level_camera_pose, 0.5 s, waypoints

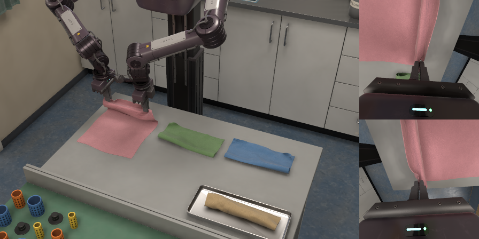R -316 1145 1603, 6 99 13, -48 15 -87, 2. L -153 1144 1526, 5 99 13, 34 -15 93, 2. Base. Camera 2069, -1 62 78, 100 1 0
R421786651506599513452515413002 L462786632505599513534485593002 B500500500

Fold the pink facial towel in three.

R416790642509598519431519430003 L458789623508598518509482598003
